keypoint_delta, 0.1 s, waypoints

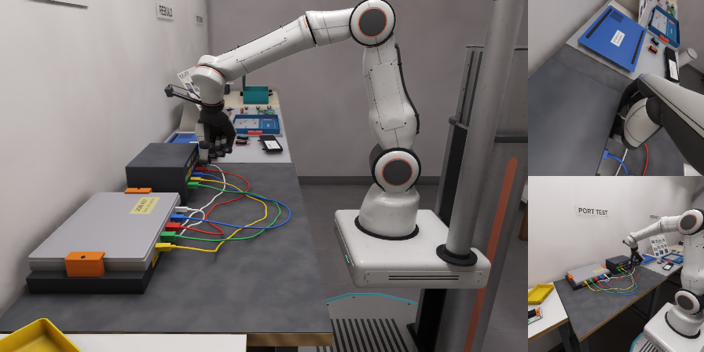R -181 379 1085, -13 96 -25, 9 27 96, 0, tips 21 53 152, 25 84 157, 9 64 89, -14 61 79, -31 60 72. Base. Camera 417, 0 35 94, 100 0 0

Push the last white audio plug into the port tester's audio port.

R506480502500497488502504512t501488501i499512499m500497508r500498505l500497504 B500500500
